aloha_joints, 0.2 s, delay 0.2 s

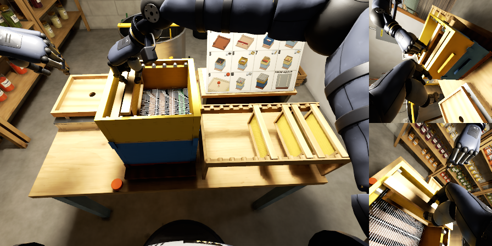R joints 105 8 -101 80 113 -46 -26, 533 142 363, 17 1 -99, 0 100 1, 8, tips 15 31 125, 16 62 126, 6 45 63, -10 43 56, -22 42 51. L joints 46 52 -8 98 92 -98 -68, 528 335 401, 43 0 -91, -1 100 0, 22, tips 15 -21 124, 15 -73 126, 6 -44 74, -10 -40 66, -22 -39 59. Torso joints 701. Base. Camera 124 -2 703, 59 -2 -81, -4 -100 0
[0.811, 0.911, -0.137, 1.713, 1.605, -1.717, -1.189, 0.23, 0.015, -0.021, 0.124, 0.015, -0.073, 0.126, 0.006, -0.044, 0.074, -0.010, -0.040, 0.066, -0.022, -0.039, 0.059, 1.829, 0.133, -1.757, 1.389, 1.967, -0.801, -0.461, 0.08, 0.015, 0.031, 0.125, 0.016, 0.062, 0.126, 0.006, 0.045, 0.063, -0.010, 0.043, 0.056, -0.022, 0.042, 0.051, 0.701, 0.000, 0.000, 0.000]

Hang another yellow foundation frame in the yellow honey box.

[0.810, 0.911, -0.136, 1.714, 1.605, -1.717, -1.189, 0.23, 0.015, -0.021, 0.124, 0.015, -0.073, 0.126, 0.006, -0.044, 0.074, -0.010, -0.040, 0.066, -0.022, -0.039, 0.059, 1.827, 0.129, -1.759, 1.385, 1.965, -0.804, -0.462, 0.00, 0.018, 0.053, 0.118, 0.019, 0.041, 0.118, 0.006, 0.045, 0.063, -0.010, 0.043, 0.056, -0.022, 0.042, 0.051, 0.701, 0.000, 0.000, 0.000]
